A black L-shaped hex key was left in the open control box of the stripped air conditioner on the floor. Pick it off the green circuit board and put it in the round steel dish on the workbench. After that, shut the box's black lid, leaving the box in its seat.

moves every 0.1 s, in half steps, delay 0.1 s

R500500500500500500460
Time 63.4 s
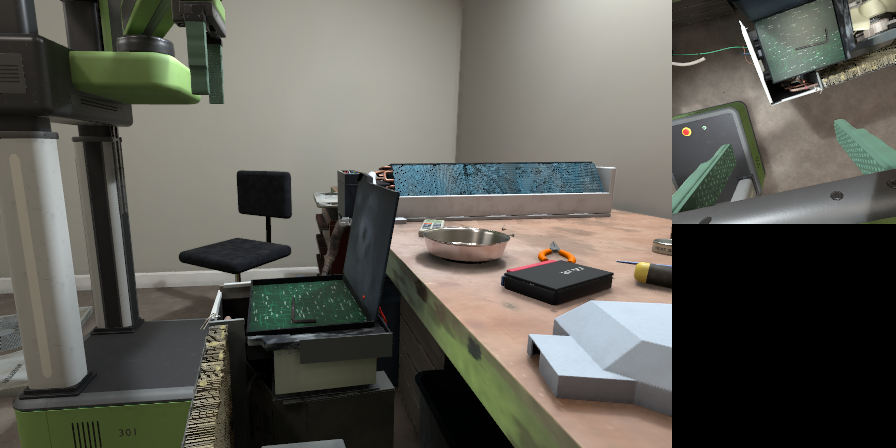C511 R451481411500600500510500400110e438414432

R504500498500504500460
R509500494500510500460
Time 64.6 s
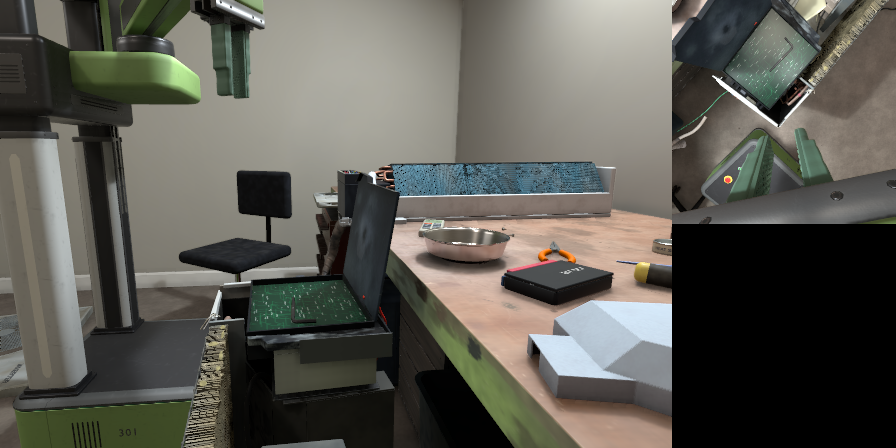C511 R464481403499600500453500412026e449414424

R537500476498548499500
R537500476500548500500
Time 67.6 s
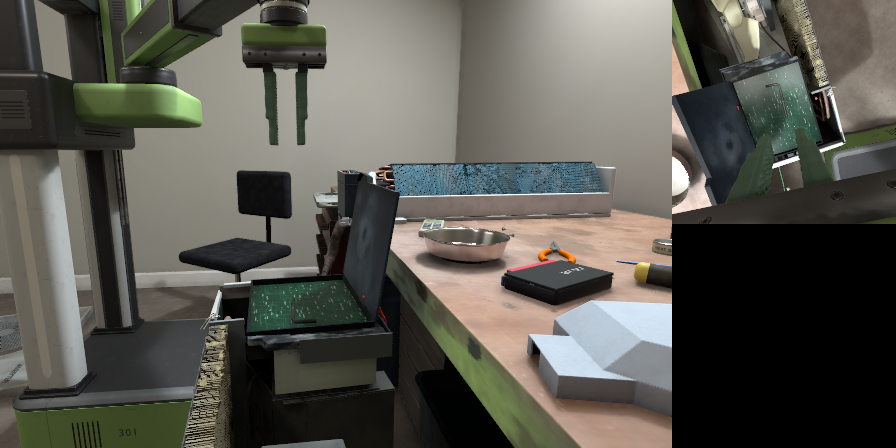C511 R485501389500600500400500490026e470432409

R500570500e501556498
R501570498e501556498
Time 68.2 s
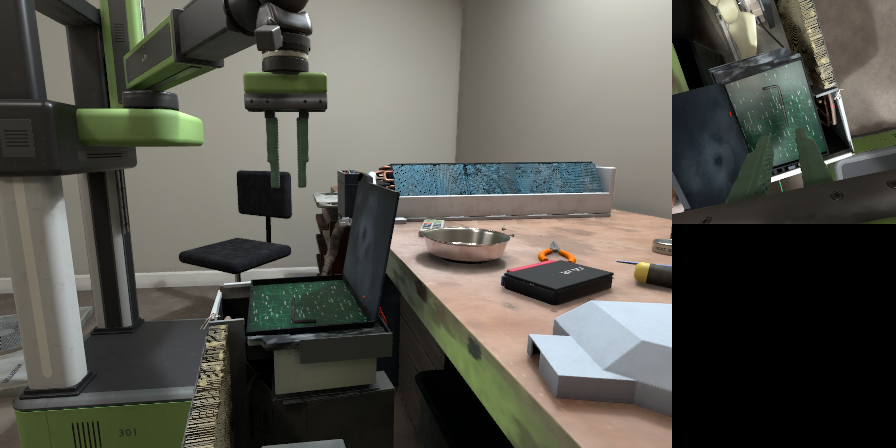C511 R485517389500600500400500490026e470450409

R500570500e500556500
R500570500e500556500
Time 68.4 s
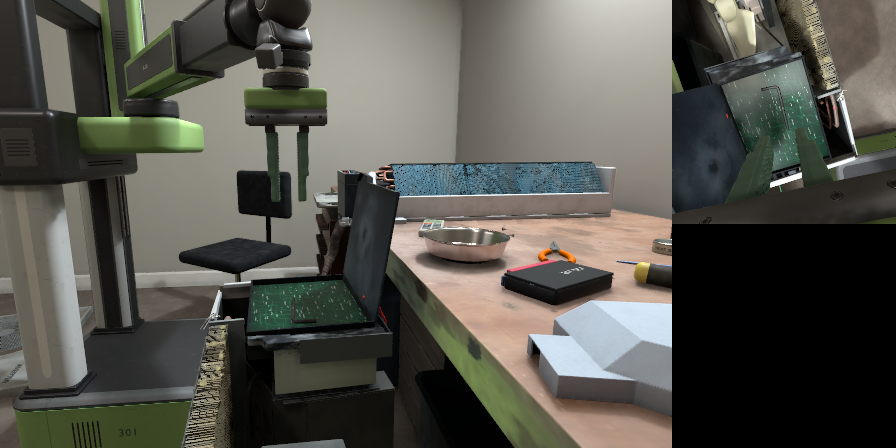C511 R485521389500600500400500490026e470452409

R500570500e500556500
R500572500e500556500
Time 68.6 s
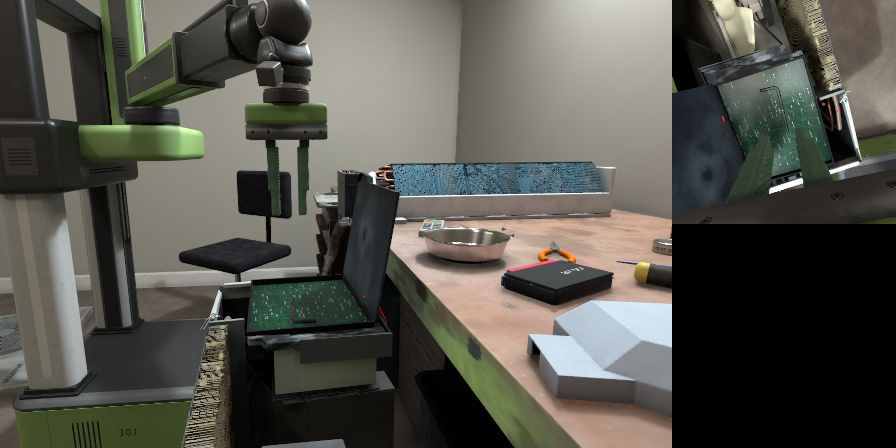C511 R485526389500600500400500490026e470457409

R502570501e500556500
R502570501e500556500
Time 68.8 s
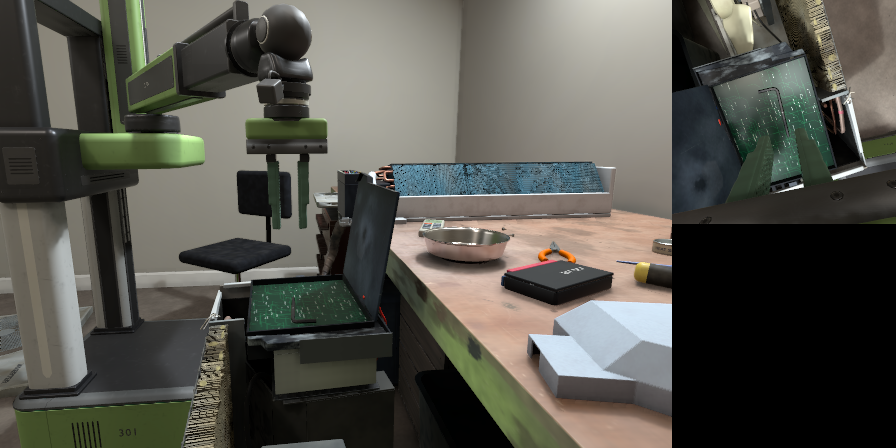C511 R485531389500600500400500490026e470462409

R502570501e500556500
R500570500e500556500
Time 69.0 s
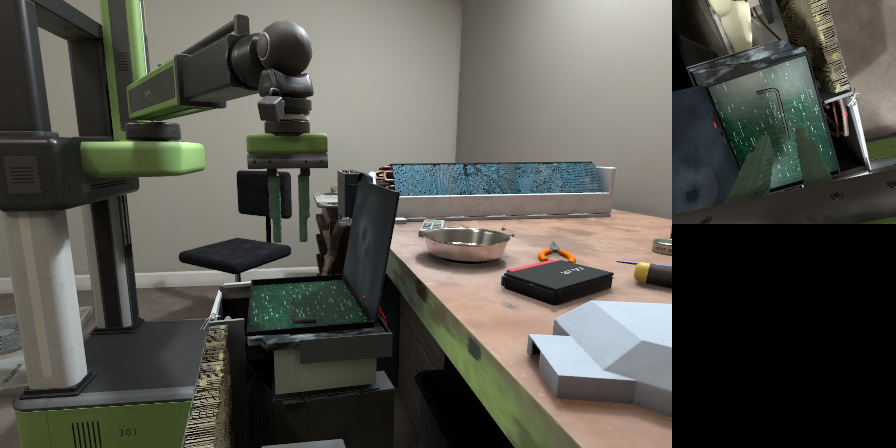C511 R485536389500600500400500490026e470467409

R500570500e500556500
R500570500e500556500
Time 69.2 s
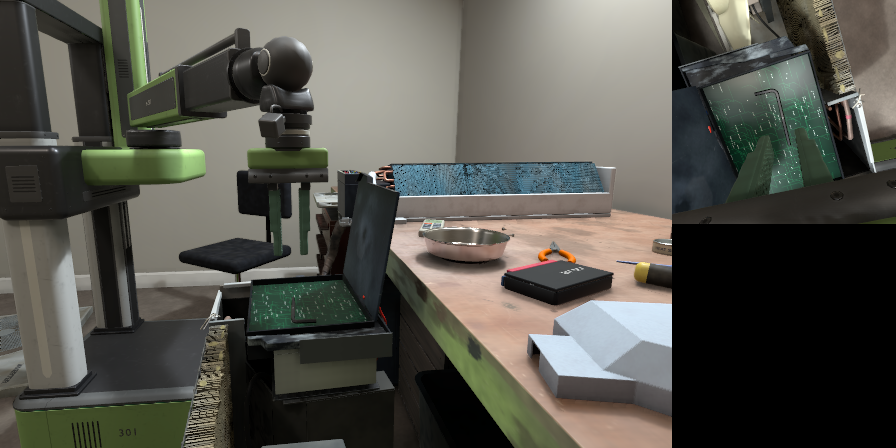C511 R485541389500600500400500490026e470472409

R500570500e500556500
R500564500e500556500
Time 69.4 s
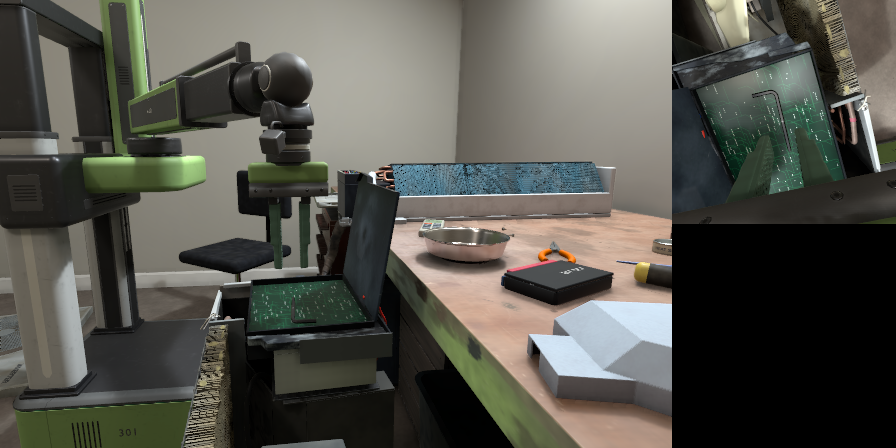C511 R485546389500600500400500490026e470477409

R500558500e500556500
R500546500e500546500
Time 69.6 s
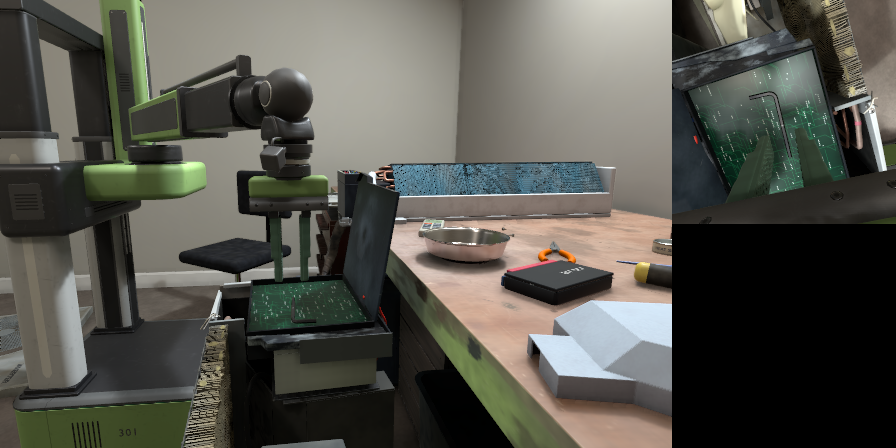C511 R485551389500600500400500490026e470482409

R500532500e500532500
R500516500
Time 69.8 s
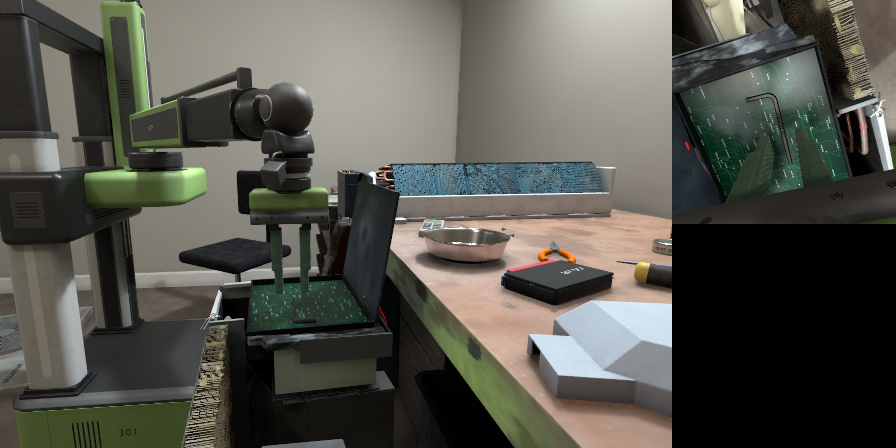C511 R485555389500600500400500490026e470487409

hold
hold
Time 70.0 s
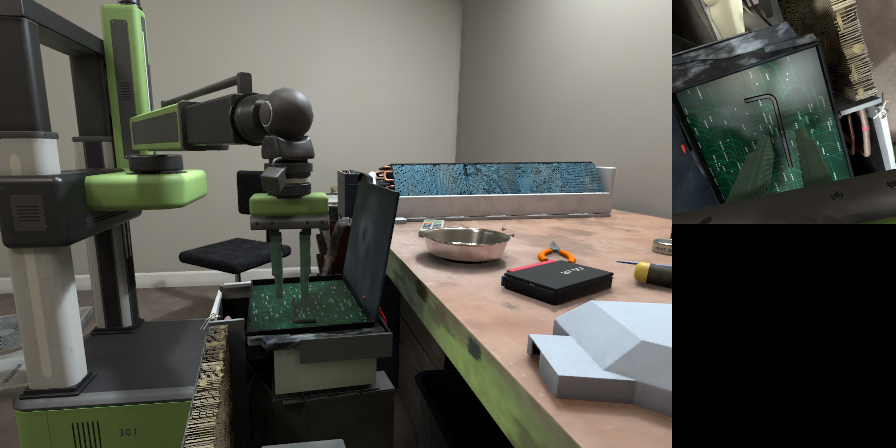C511 R485556389500600500400500490026e470489409

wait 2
R500510500e500510500
R500524500e500524500
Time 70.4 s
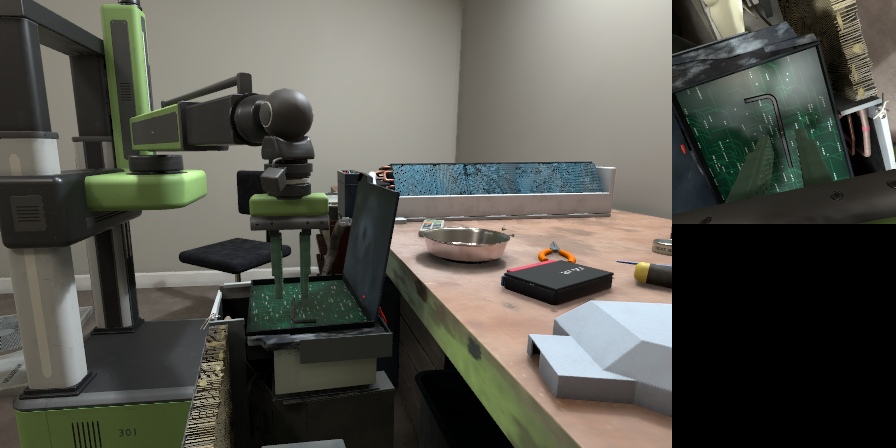C511 R485556389500600500400500490026e470489409

R500534500e500534500
R500530500e500530500
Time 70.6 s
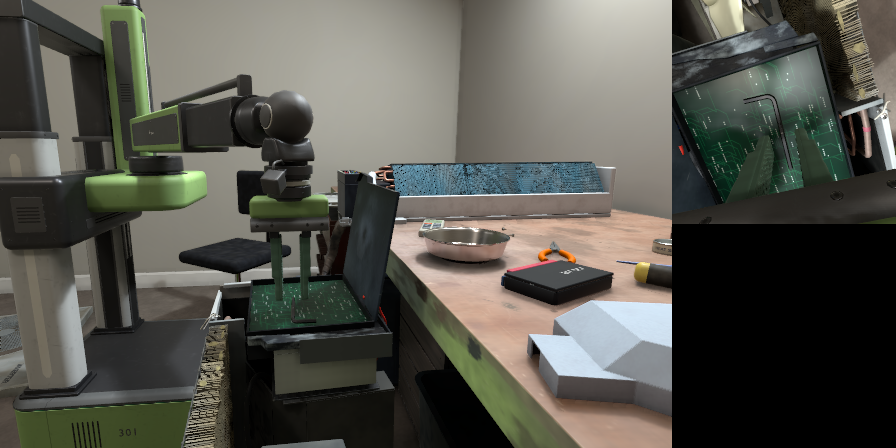C511 R485558389500600500400500490026e470491409

hold
hold
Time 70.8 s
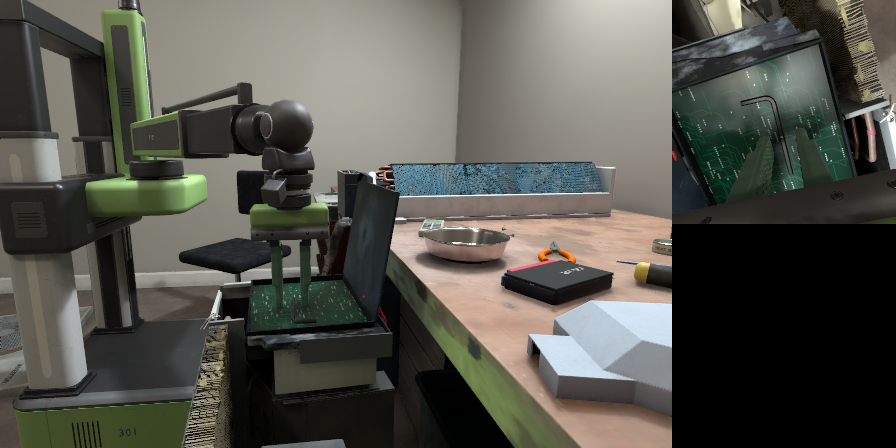C511 R485561389500600500400500490026e470494409

hold
R500500500500500500474
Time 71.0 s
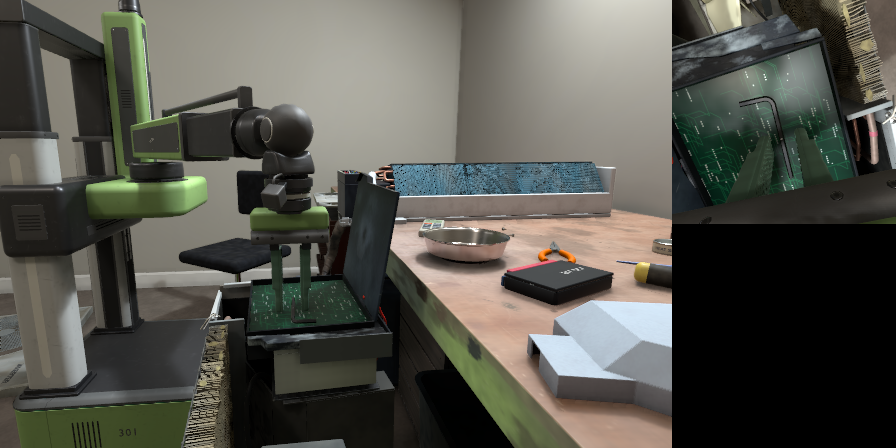C511 R485561389500600500400500490026e470494409

hold
hold
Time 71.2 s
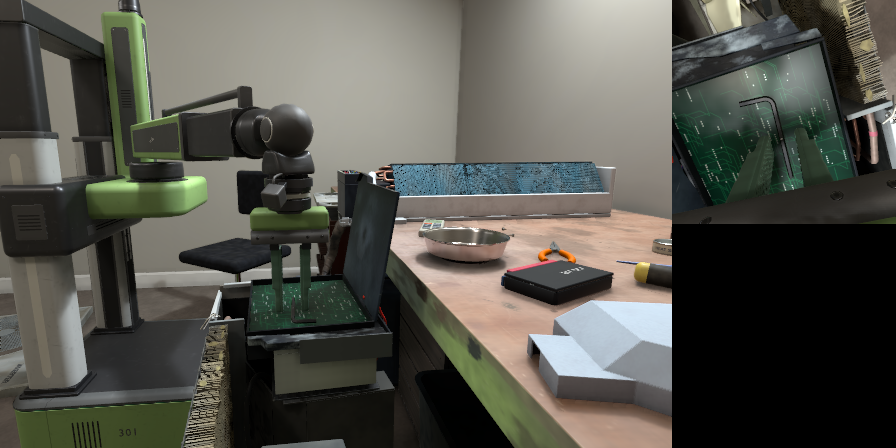C511 R485561389500600500400500490023e470494409

hold
hold
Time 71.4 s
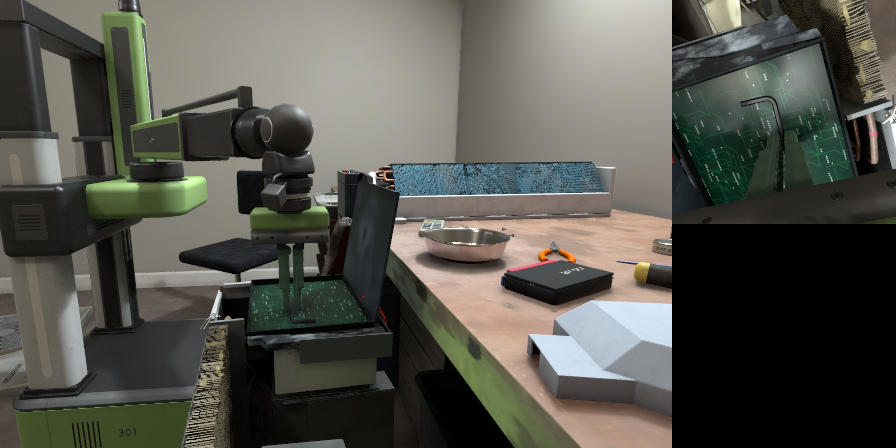C511 R485561389500600500400500490005e470494409

hold
R500498500
R500488500e500490500
R500474500e500474500
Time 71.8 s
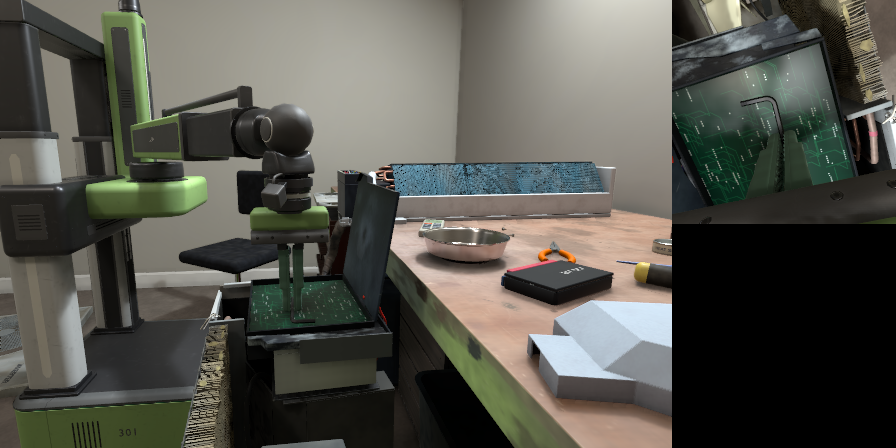C511 R485561389500600500400500490005e470494409

R500456500e500460500
R500440500e500448500
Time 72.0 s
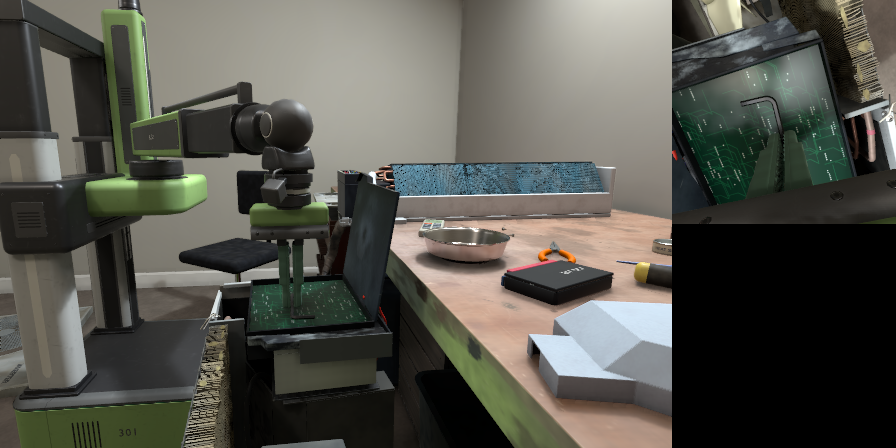C511 R485559389500600500400500490005e470493409

R500430500e500444500
R500428500e500442500
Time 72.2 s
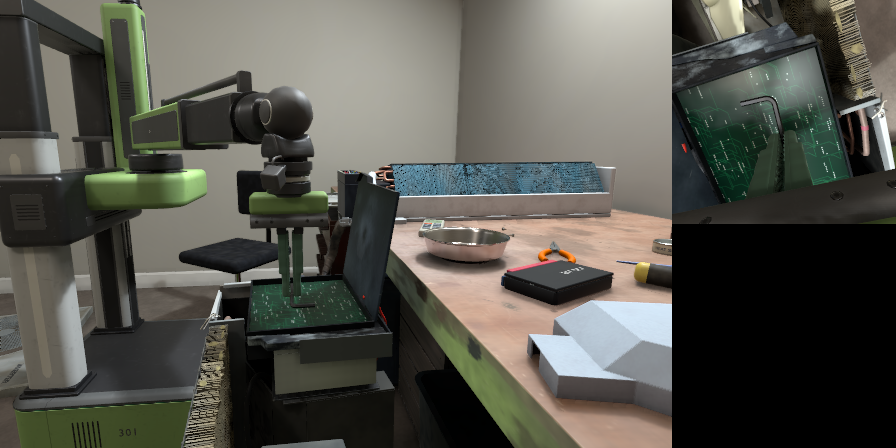C511 R485554389500600500400500490005e470488409

R500430500e500444500
R500430500e500444500
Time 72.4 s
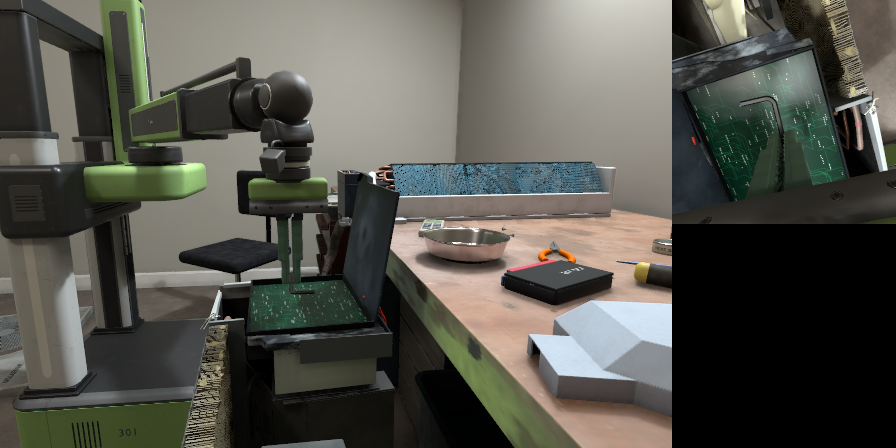C511 R485548389500600500400500490005e470481409

R500430500e500444500
R500430500e500444500
